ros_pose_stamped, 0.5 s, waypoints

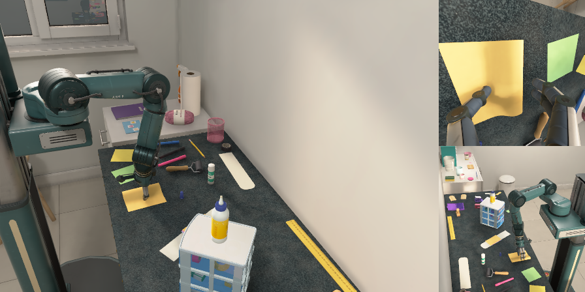R 296 14 30, -2 42 -91, -6 91 42, 62, tips 0 -39 122, 10 37 123, -10 37 123. Camera 154 -1012 834, 34 78 -52, 93 -38 4
pose: {position: {x: 0.2963, y: 0.0139, z: 0.0300}, orientation: {x: 0.031, y: -0.977, z: -0.213, w: 0.005}}
gripper: {position: 0.0624}
thumb: {thumb_x: 0.0000, thumb_y: -0.0393, thumb_z: 0.1219}
index: {index_x: 0.0097, index_y: 0.0375, index_z: 0.1232}
middle: {middle_x: -0.0097, middle_y: 0.0374, middle_z: 0.1234}

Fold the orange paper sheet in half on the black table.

pose: {position: {x: 0.2965, y: 0.0059, z: 0.0266}, orientation: {x: 0.033, y: -0.969, z: -0.245, w: 0.010}}
gripper: {position: 0.0541}
thumb: {thumb_x: 0.0000, thumb_y: -0.0347, thumb_z: 0.1220}
index: {index_x: 0.0097, index_y: 0.0335, index_z: 0.1232}
middle: {middle_x: -0.0097, middle_y: 0.0333, middle_z: 0.1234}
